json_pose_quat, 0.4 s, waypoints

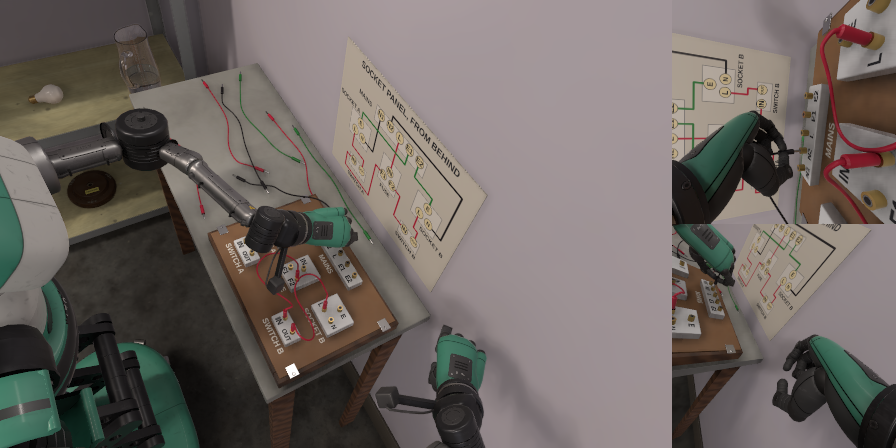R 671 -342 116, 22 22 -95, 68 67 31, 5, tips 18 32 106, 18 61 107, 7 43 75, -10 40 66, -21 39 60. L 653 -17 81, 46 47 -75, -81 58 -13, 0, tips 16 -37 106, 19 -55 108, 7 -45 63, -10 -43 56, -22 -42 51. Base. Camera 313 -462 900, 35 46 -82, 87 -48 10
{"right": {"position": [0.671, -0.342, 0.116], "rotation": [0.061, 0.381, 0.911, 0.144], "gripper": 0.005, "thumb": [0.018, 0.032, 0.106], "index": [0.018, 0.061, 0.107], "middle": [0.007, 0.043, 0.075], "ring": [-0.010, 0.040, 0.066], "little": [-0.021, 0.039, 0.060]}, "left": {"position": [0.653, -0.017, 0.081], "rotation": [0.336, -0.448, 0.822, 0.103], "gripper": 0.000, "thumb": [0.016, -0.037, 0.106], "index": [0.019, -0.055, 0.108], "middle": [0.007, -0.045, 0.063], "ring": [-0.010, -0.043, 0.056], "little": [-0.022, -0.042, 0.051]}, "base": [0.000, 0.000, 0.000]}

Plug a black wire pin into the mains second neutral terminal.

{"right": {"position": [0.672, -0.342, 0.115], "index": [0.018, 0.061, 0.108], "middle": [0.006, 0.043, 0.075]}, "left": {"position": [0.652, -0.019, 0.080], "rotation": [0.332, -0.452, 0.823, 0.093], "thumb": [0.019, -0.042, 0.104], "index": [0.020, -0.048, 0.104], "middle": [0.007, -0.045, 0.062]}}
